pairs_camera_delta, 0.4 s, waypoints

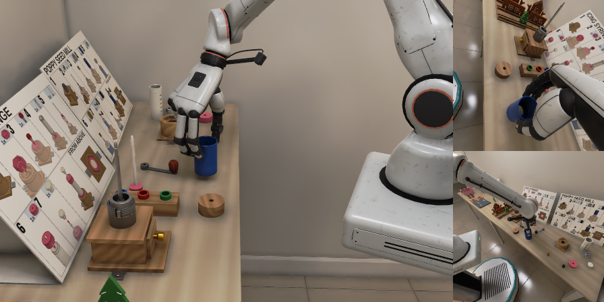R -54 -17 1166, 6 84 54, -62 46 -63, 53, tips 22 28 177, 34 102 178, 9 102 178, -14 59 81, -31 59 73. Base. Camera 606, 2 -89 -45

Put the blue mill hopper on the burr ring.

position x=-27 y=-38 z=-87 rotation rx=+0.3 ry=-7.4 rz=-3.6 grip=-15 thumb thumb_x=+1 thumb_y=+18 thumb_z=-3 index index_x=-1 index_y=-10 index_z=-2 middle middle_x=+0 middle_y=-8 middle_z=-2 ring ring_x=+0 ring_y=+2 ring_z=-2 little little_x=+0 little_y=+0 little_z=-1
